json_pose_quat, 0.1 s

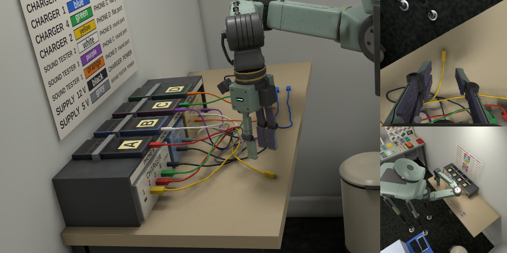R 296 325 873, 1 0 -100, -29 96 0, 42. Base. Camera -564 892 1360, 83 -40 -38, -49 -86 -17
{"arm": {"position": [0.296, 0.325, 0.873], "rotation": [0.003, -0.146, 0.989, -0.001], "gripper": 0.042}, "base": [0.000, 0.000, 0.000]}

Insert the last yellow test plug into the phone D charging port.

{"arm": {"position": [0.296, 0.325, 0.872], "rotation": [0.001, -0.146, 0.989, -0.011], "gripper": 0.013}}
